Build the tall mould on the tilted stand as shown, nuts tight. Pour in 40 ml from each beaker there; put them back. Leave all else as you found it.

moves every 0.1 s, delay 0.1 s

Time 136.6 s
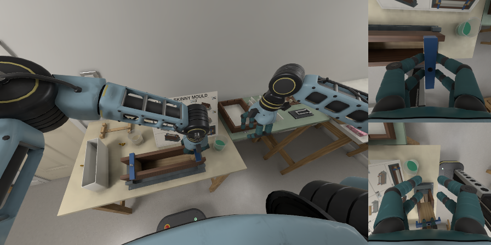C550 R562597321499600500522500403028t519478631i519522631m481522631r481478631e617550268 L507614311507598518597490521014t519515630i519485630m481485631r481515631e434529286 E487550

L497535505
L497530504
L498525503
L498519502
L499516501
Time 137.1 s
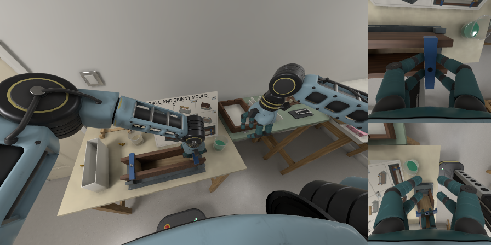C550 R562597321499600500522500403028t519478631i519522631m481522631r481478631e617550268 L506626313506598518597490521014t519515630i519485630m481485631r481515631e436536288 E487550

L498512501
L498510501
L499509501
L499508500
hold
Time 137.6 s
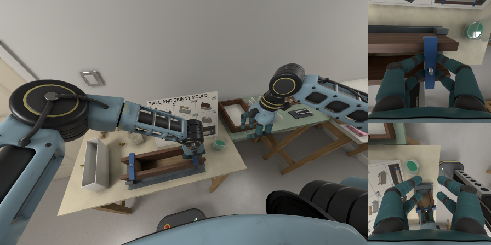C550 R562597321499600500522500403028t519478631i519522631m481522631r481478631e617550268 L506631314507598519597489521014t519515630i519485630m481485631r481515631e437539288 E487550

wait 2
Lt500491497i500517493m500518492r500485494
Lt500497499i500506498m500506498r500495498
Lt500501500i500499500m500499500r500501500
Lt500503500i500497500m500497500r500503500
Lt500505500i500495500m500495500r500505500
Lt500507500i500493500m500493500r500507500
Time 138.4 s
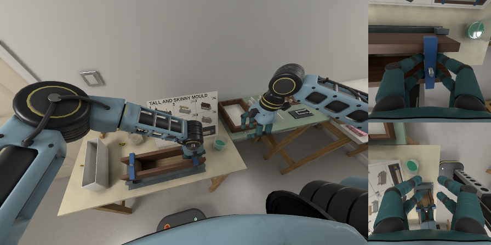C550 R562597321499600500522500403028t519478631i519522631m481522631r481478631e617550268 L506632314507598519597489521021t519519630i519482631m481482631r481518631e438540288 E487550

hold
hold
hold
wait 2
L499488497t500513500i500487500m500487500r500513500
L499476494t500520500i500480500m500480500r500520500
